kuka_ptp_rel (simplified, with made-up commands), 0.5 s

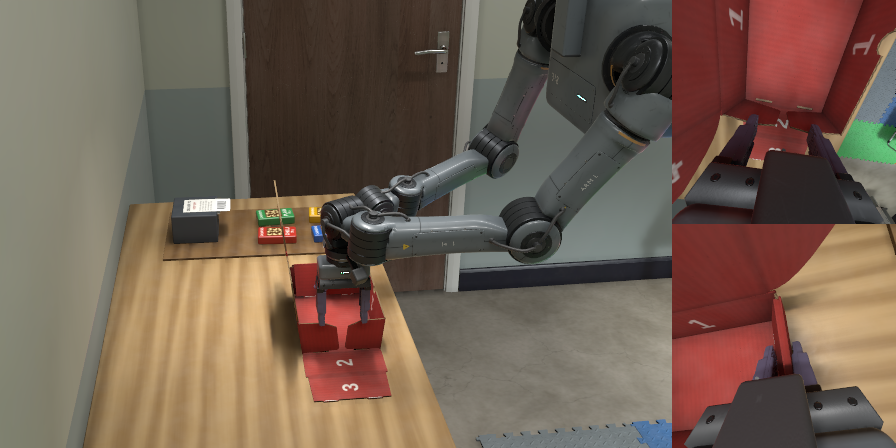R joints 11 11 -34 85 8 -61 30, 554 -116 36, 54 0 -84, -1 -100 0, 25. L joints 27 -8 0 68 -58 -99 -29, 540 112 86, 0 1 -100, -100 1 0, 71. Torso joints 554. Base. Camera 753 1520 948, -13 -90 -42, -99 14 1

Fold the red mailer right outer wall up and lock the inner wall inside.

R: PTP_REL {A1 0.45, A2 -0.10, A3 -0.26, A4 -0.33, A5 0.11, A6 -0.70, A7 -0.12}
R: GRIP(14.8)
L: PTP_REL {A1 -0.13, A2 0.52, A3 -0.41, A4 -0.56, A5 0.17, A6 1.27, A7 0.03}
L: GRIP(58.3)
